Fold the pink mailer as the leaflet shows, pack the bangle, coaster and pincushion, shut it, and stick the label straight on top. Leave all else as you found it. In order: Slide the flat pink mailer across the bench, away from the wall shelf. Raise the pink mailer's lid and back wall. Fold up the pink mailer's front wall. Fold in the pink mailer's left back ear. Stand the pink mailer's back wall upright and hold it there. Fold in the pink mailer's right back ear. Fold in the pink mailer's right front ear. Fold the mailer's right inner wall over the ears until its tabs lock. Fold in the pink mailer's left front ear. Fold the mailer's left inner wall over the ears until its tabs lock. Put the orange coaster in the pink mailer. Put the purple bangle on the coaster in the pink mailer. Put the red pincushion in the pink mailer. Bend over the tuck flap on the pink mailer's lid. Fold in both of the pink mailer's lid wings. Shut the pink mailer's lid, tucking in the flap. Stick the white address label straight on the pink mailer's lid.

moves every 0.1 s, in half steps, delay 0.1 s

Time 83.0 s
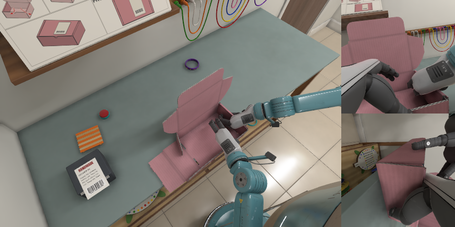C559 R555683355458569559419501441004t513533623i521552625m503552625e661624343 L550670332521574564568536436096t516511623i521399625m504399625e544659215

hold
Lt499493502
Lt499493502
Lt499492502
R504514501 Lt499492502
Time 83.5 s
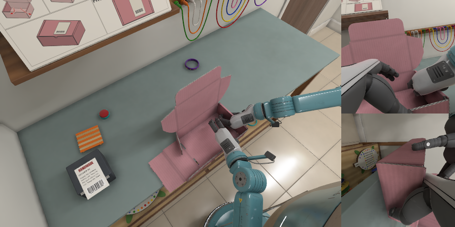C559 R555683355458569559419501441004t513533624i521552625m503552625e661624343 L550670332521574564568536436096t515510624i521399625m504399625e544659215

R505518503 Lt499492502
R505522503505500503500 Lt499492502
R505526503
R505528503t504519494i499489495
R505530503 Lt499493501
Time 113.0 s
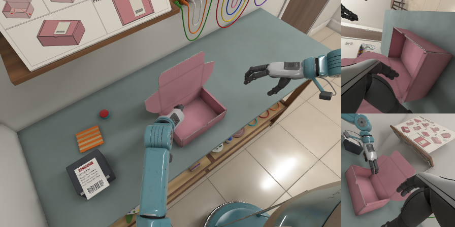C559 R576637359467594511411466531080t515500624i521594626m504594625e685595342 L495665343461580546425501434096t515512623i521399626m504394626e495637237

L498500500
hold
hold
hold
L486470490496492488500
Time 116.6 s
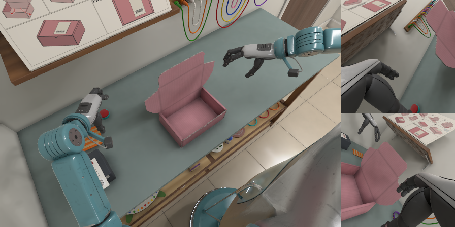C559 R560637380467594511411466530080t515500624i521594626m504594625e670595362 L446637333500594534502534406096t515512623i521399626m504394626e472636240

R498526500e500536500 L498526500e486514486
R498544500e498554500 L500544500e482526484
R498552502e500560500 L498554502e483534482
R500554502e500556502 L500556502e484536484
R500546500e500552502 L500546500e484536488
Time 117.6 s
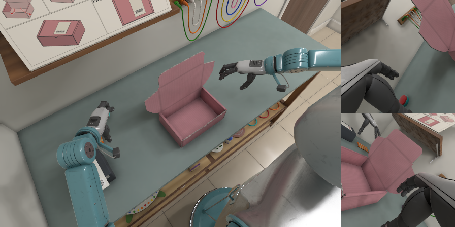C559 R560657380468594511411466530080t515500624i521594626m504594625e670617363 L445657334499594534502534406096t515512623i521399626m504394626e465649233

hold
hold
L500502500
hold
L496502501
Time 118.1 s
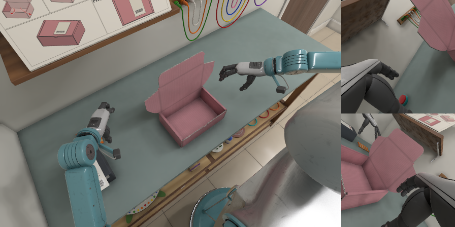C559 R560657380468594511411466530080t515500624i521594626m504594625e670619363 L446657333500594534502534406096t515512623i521399626m504394626e463650232

R500500500 L480502501494492499500
L458504500486484498500
L434506501479474495500
L419508501473468494500
L415508502471468494500
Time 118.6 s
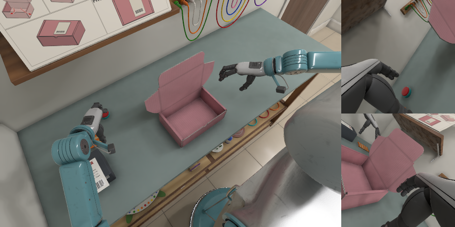C559 R560657380468594511411466530080t515500624i521594626m504594625e670619363 L437658333498597525512525404096t515512623i521399626m504394626e461647236

L417508502473470496500
L432506502479474497500
L450504501484480498500
L474502502490490499500
L490500499496496501500
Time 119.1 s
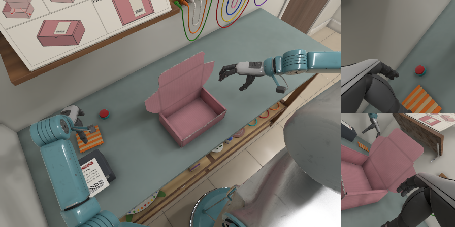C559 R560657380468594511411466530080t515500624i521594626m504594625e670619363 L419660333500600504536504407096t515512623i521399626m504394626e457639249

hold
hold
hold
L498528502500496500500
L498556502500492500500
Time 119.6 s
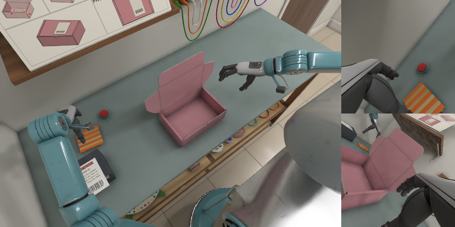C559 R560657380467594511411466530080t515500624i521594626m504594625e670619363 L417660333499600502538502408096t515512623i521399626m504394626e456638250

L498578502500492500500
L496582503500492502500
L498576502
L500562500
L500548500
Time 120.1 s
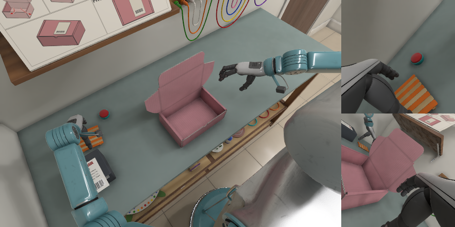C559 R560657380468594511411466530080t515500624i521594626m504594625e670619363 L417678333499600502544502410096t515512623i521399626m504394626e460645249

L500538500
L500522500
L500508500
hold
hold
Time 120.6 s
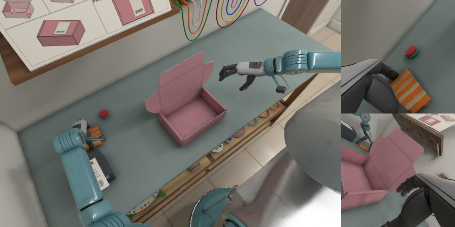C559 R560657380467594511411466530080t515500624i521594626m504594625e670619363 L417685333498600502544503410096t515512623i521399626m504394625e462648248

Lt500491502i500502500m500505500
Li500502500
Lt500491501
Lt500495501i500496499m500505500
Lt500498501i500493498m500505500
Lt500499501m500505500
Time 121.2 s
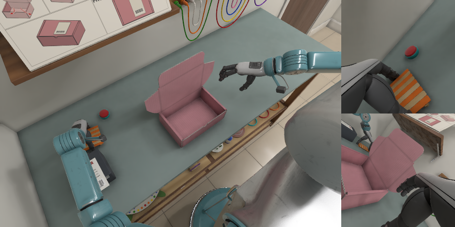C559 R560657380467594511411466530080t515500624i521594626m504594625e670619363 L417685333498600502544503410092t515508624i521402626m504399625e462648248

Lm500505500
Lm500505500
Lt501500500m500505500
Lt500499500m500501500
Lt500493502i500503501m500502501
Lt500488503i500506502m500503501
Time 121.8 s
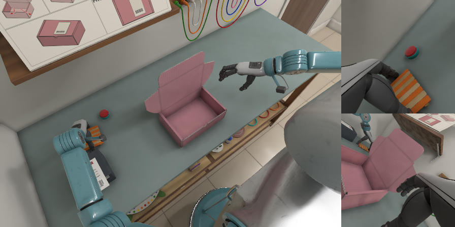C559 R560657380467594511411466530080t515500624i521594626m504594625e670619363 L417685333498600502544502410093t515508624i521397625m504404625e462648249

Lt500485503i500507502m500504500
Lm500505500
Lt500488502m500506500
Li500504501
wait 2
L500476500
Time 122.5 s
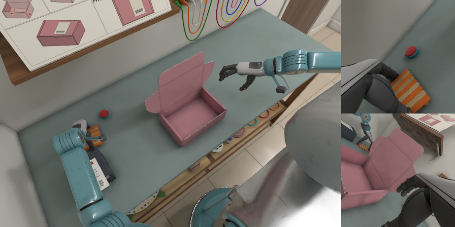C559 R560657380467594511411466530080t515500624i521594626m504594625e670619363 L417685333499600502544502410088t515505625i521402627m504403625e462648248

L500446500
L500414500
L504402499t500494500i500502500m500502500
L514412498500504500500i500502500
L520440497500506500500t500508498i501495498m500505500
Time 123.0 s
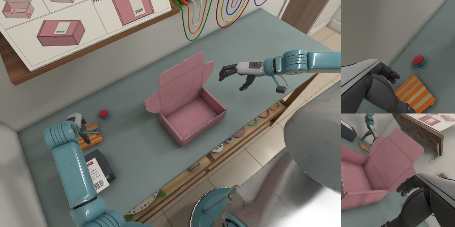C559 R560657380467594511411466530080t515500624i521594626m504594625e670619363 L417670333498600502544503410071t515494627i521406628m504409625e459643249

L514474498t500508498i501496498
L504494499i500497498m500505500
Lt500501499i500502499m500505500
L500500500t500505500i500499500m500489500
Lt500510499i500494500m500482500
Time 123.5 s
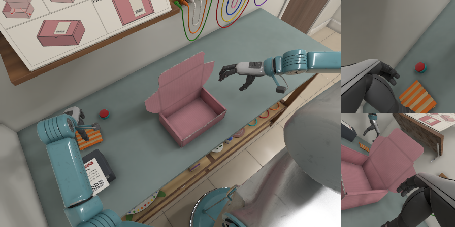C559 R560657380468594511411466530080t515500624i521594626m504594625e670619363 L420662333498600502541503409075t515499625i521404625m504415625e458641249

Lt500512498i500493500m500479500
Li500492498
hold
hold
Li500497499
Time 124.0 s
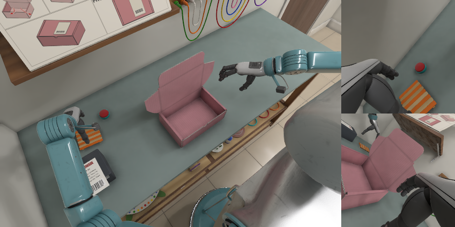C559 R560657380468594511411466530080t515500624i521594626m504594625e670619363 L420662333498600502541503409096t515511623i521397625m504394626e458641249

hold
hold
hold
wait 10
L485490508500492500500
L472482516500486500500
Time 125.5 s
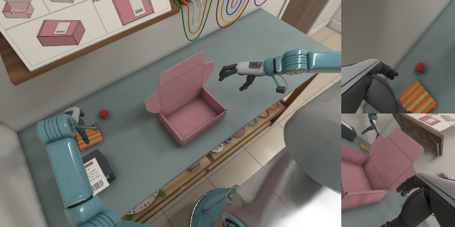C559 R560657380468594511411466530080t515500624i521594626m504594625e670619363 L420662333498600502541503409096t515512623i521396625m504393626e458641249

L478486515500488498500
L491494505
hold
hold
hold
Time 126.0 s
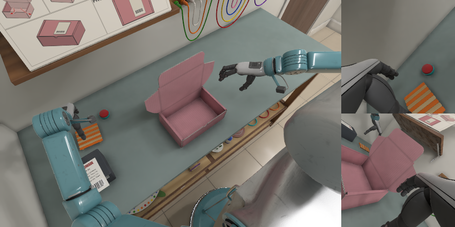C559 R560657380468594511411466530080t515500624i521594626m504594625e670619363 L416660335499600502548502412096t515512623i521396625m504393626e457638253

L498528502500502502500
L498556502
L498580502500504500500
L496584503
L498576500
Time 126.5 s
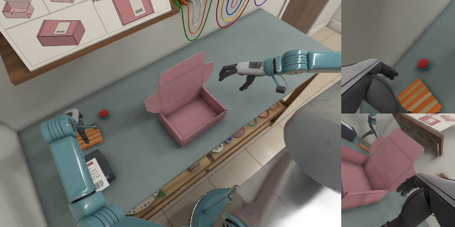C559 R560657380468594511411466530080t515500624i521594626m504594625e670619363 L415672336499600502546502411096t515512623i521396625m504393626e459642252

L500560500
L500548500
L500538500
L500522500
L500508500
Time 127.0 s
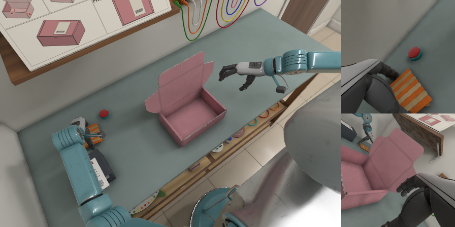C559 R560657380468594511411466530080t515500624i521594626m504594625e670619363 L415685336499600502546502411096t515512623i521396625m504393626e462647252

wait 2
Lt500491502i500504501m500504500
Lt500489502i500505501m500505500
hold
Lm500505500
Lt500498501i500494498m500505500
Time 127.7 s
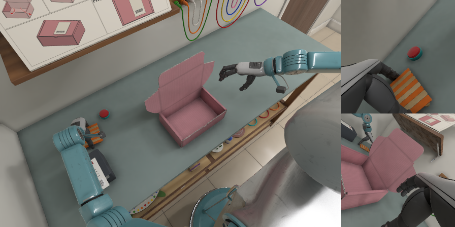C559 R560657380467594511411466530080t515500624i521594626m504594625e670619363 L415685336499600502546502411092t515507624i521403627m504398625e462647252

hold
Lm500505500
Lt500499500m500505500
Lm500505500
Lt500496501i500497499m500501500
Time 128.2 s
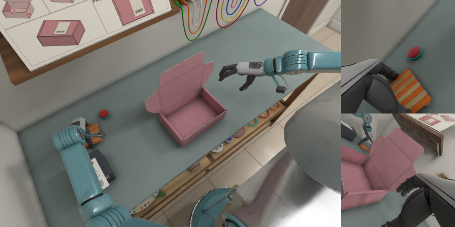C559 R560657380467594511411466530080t515500624i521594626m504594625e670619363 L415685336499600502546502411090t515507624i521401626m504403625e462647252

Lt501490502i500501500m500502500
Lt501485503i500504501m500503501
Lt501485503m500504501
Lt501485502m500505500
Lt500486502i500503501
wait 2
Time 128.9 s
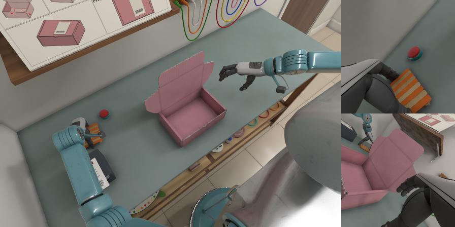C559 R560657380467594511411466530080t515500624i521594626m504594625e670619363 L415685336499600502546502411087t515505625i521403627m504403625e462647252

L500476500
L500444500
L500412500
L504402499500502500500t501494500i500502500m500502500
L516412498500506500500i500502500m500502500
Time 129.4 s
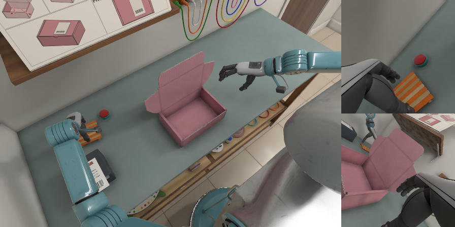C559 R560657380467594511411466530080t515500624i521594626m504594625e670619363 L415673336499600502546502411071t515492627i521406627m504408625e460644252

L520440497500506500500t500509498i500495498m500505500
Lt500509498i501496498m500505500
L504494499t500507498i501497498m500505500
Lt500501499i500501499m500505500
L500500500t500497499i500504499m500505500
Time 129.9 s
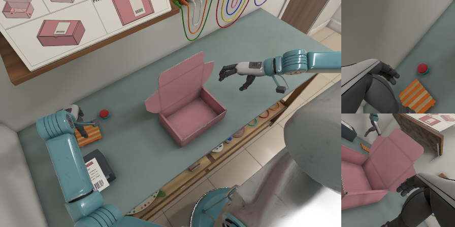C559 R560657380468594511411466530080t515500624i521594626m504594625e670619363 L418662335499600502543502410074t515498625i521404626m504414625e458640252

L500500500t500503500i500502500m500492500
Lt500509500i500495500m500484500
Lt500515499i500488499m500479500
Lt500512499m500485500
Li500494499
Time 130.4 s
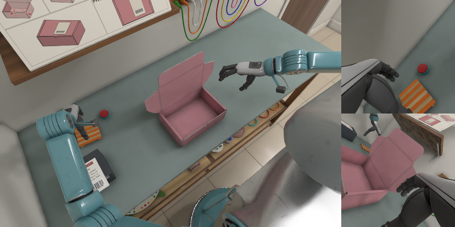C559 R560657380468594511411466530080t515500624i521594626m504594625e670619363 L418662335499600502543502410095t515508624i521398625m504399626e458640252

hold
hold
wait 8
L491494507500496500500
L480490515500494500500
L478488517500494500500
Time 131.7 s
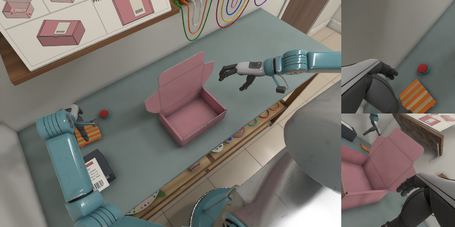C559 R560657380468594511411466530080t515500624i521594626m504594625e670619363 L418662336499600502544502410096t515512623i521394624m504394626e458640253

L482490515500494500500
L489494508
hold
hold
hold
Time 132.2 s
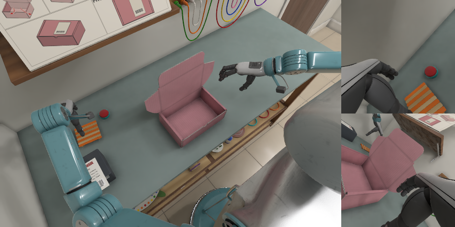C559 R560657380468594511411466530080t515500624i521594626m504594625e670619363 L414660338499600502548502412096t515512623i521394624m504394626e457637257

L500500500
hold
L500516502
L500544502500502500500
L500570502
L498582502500504500500
L500580502
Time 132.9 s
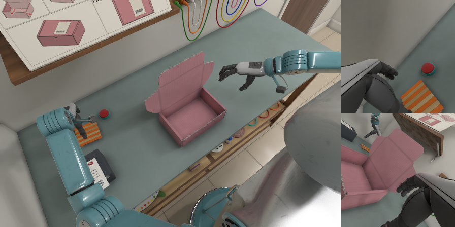C559 R560657380468594511411466530080t515500624i521594626m504594625e670619363 L414668339499600502547502412096t515512623i521394624m504394626e459640256

L500566502
L500552500
L500542500
L500528500
L500514500
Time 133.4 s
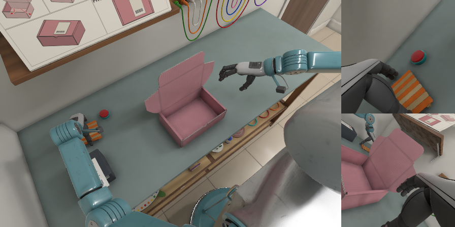C559 R560657380468594511411466530080t515500624i521594626m504594625e670619363 L414684339499600502546502411096t515512623i521394624m504394626e462645256

hold
hold
Lt500497501i500502501m500501500
Lt500491501i500509501m500505500
hold
Lt500494501m500505500
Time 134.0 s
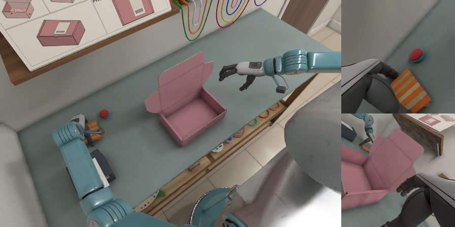C559 R560657380467594511411466530080t515500624i521594626m504594625e670619363 L414685339498600502546503411096t515511623i521397625m504394625e462646256

Lt500492501i500504500m500505500
Lt500497501i500501500m500506500
hold
Lm500506500
Lm500506500
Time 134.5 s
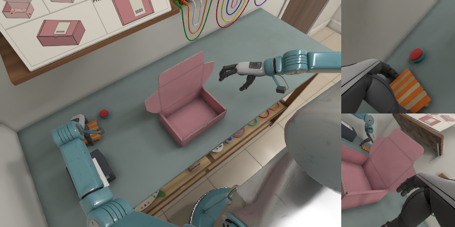C559 R560657380467594511411466530080t515500624i521594626m504594625e670619363 L414685339499600502546502411090t515507624i521403625m504401625e462645256

Lm500506500
Li500502501m500501501
Lt500492502i500505501m500502501
Lt500486502i500508501m500503501
Lt500483502i500510500m500505500
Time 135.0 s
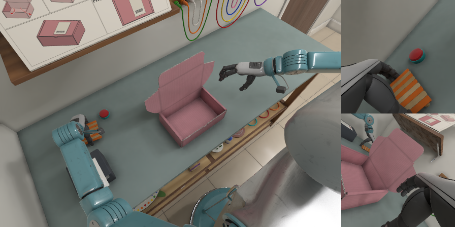C559 R560657380467594511411466530080t515500624i521594626m504594625e670619363 L414685339499600502546502411088t515507624i521404626m504404625e462645256

Li500509501
hold
L500504500
Li499509501
hold
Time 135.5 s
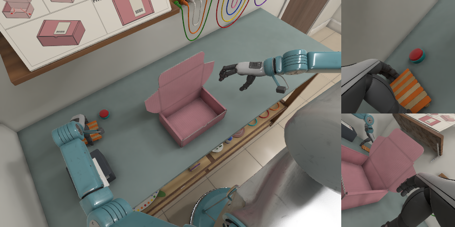C559 R560657380467594511411466530080t515500624i521594626m504594625e670619363 L414685339499600502546502411086t515506624i521405626m504404625e462645256

hold
L500474500
L500442500
L500410500
L504402499
L516412496500504500500
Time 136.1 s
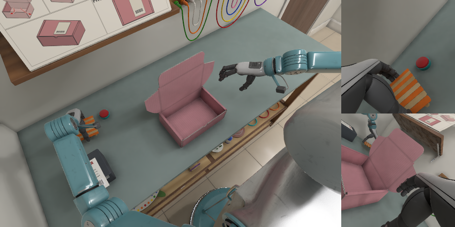C559 R560657380467594511411466530080t515500624i521594626m504594625e670619363 L414672339499600502546502411086t515506624i521405625m504404625e460642256

L531434493500510500500
L553458486500516500500
L574476481500522498500
L594492476500526498500
L603498473500530500500
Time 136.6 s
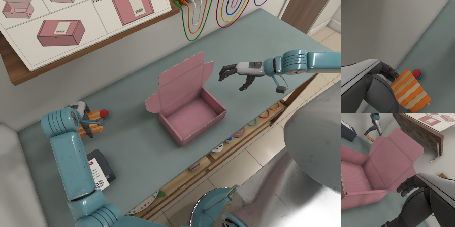C559 R560657380467594511411466530080t515500624i521594626m504594625e670619363 L427659336499600502534502406086t515506624i521405625m504404625e458641252

L611502472500534500500
L611502470500534498500
L611502472498534498500
L611500472498534498500
L614500476500534498500
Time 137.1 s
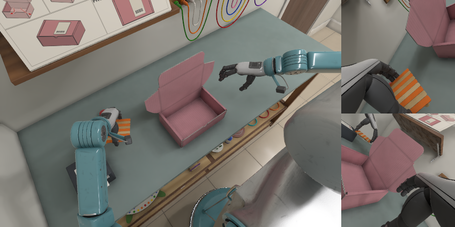C559 R560657380467594511411466530080t515500624i521594626m504594625e670619363 L455659329498600502505502400086t515506624i521405625m504404625e460646242

L612502480500534498500
L613504496500534498500
L613504512500536498500
L608504533500536498500
L602504548500536498500
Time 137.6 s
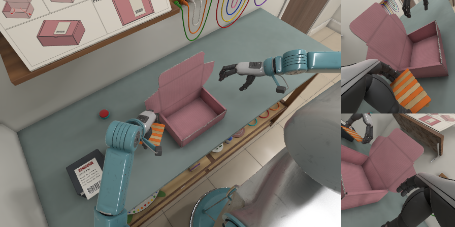C559 R560657380468594511411466530080t515500624i521594626m504594625e670619363 L484660327500600502474502403086t515506624i521405625m504404625e463650243

L595506559500534498500
L592506566500532498500
L591506570500532500500
L591504570500532500500
L589504568500532500500
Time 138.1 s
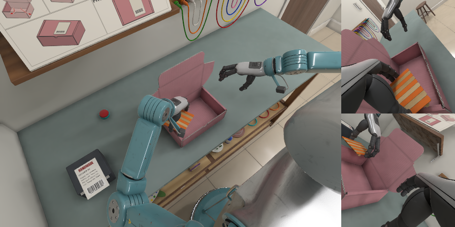C559 R560657380468594511411466530080t515500624i521594626m504594625e670619363 L509661343501600501447502415086t515506624i521405625m504404625e471652265

L584504565502530498500
L568504553502526498500
L550504539502518500500
L527502520502510500500
hold
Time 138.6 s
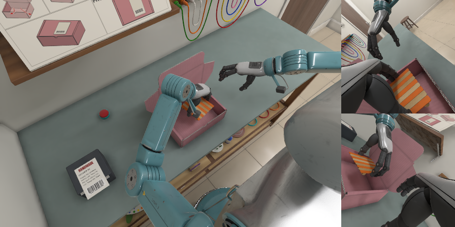C559 R560657380468594511411466530080t515500624i521594626m504594625e670619363 L527662357501600501429502429086t515506624i521405625m504404625e482648283

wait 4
L498500500
hold
L498500500
hold
hold
hold
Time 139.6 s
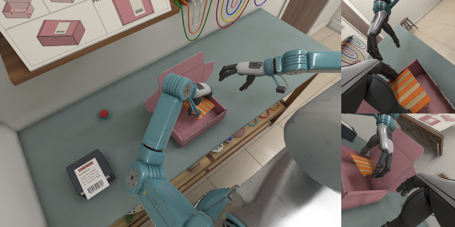C559 R560657380468594511411466530080t515500624i521594626m504594625e670619363 L527662357502600502429503430086t515506624i521405625m504404625e482648284

L500522500
L500546500
L500566500498500500500
L500574500
L500566500
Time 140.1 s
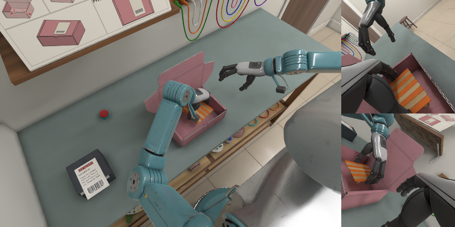C559 R560657380468594511411466530080t515500624i521594626m504594625e670619363 L527672357502600501429502430086t515506624i521405625m504404625e483651281

L500552500
L500538500
L500528500
L500514500
hold
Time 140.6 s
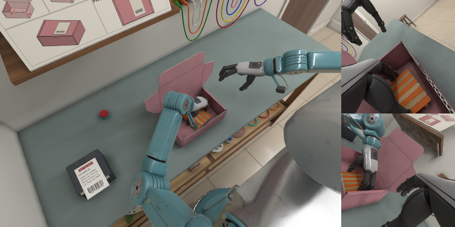C559 R560657380468594511411466530080t515500624i521594626m504594625e670619363 L527684357502600501429502430086t515506624i521405625m504404625e485656277

hold
R508502525497504496500t500497500i500503500m500503500 Lt501488502i500507501m500504500
R513504551497508494500t500493500i500506500m500507500 Lt500496501i500502500m500501500
R512504571495512493500t500494500m500506500 Lt500501500i500499500m500499500
R507504578495516491500 Lt500501500i500499500m500498500
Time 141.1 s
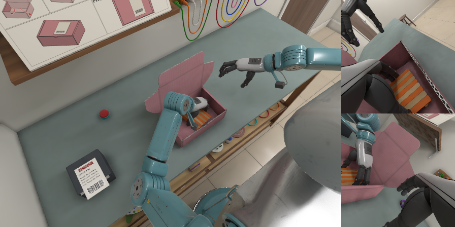C559 R562658387470595510411469534089t515495625i521599626m504598625e670619363 L527684357502600501429502430088t515507624i521404625m504404625e485656277

R489504578494516489500 Lt500501500i500498500m500498500
R470504575494516489500 L500496500t500502500i500498500m500497500
R447504570494516489500 L500472500t500505499i500496500m500493500
R433502568494518489500 L500442500i500494499m500492500
R425500569494518489500 L498418498i500494499
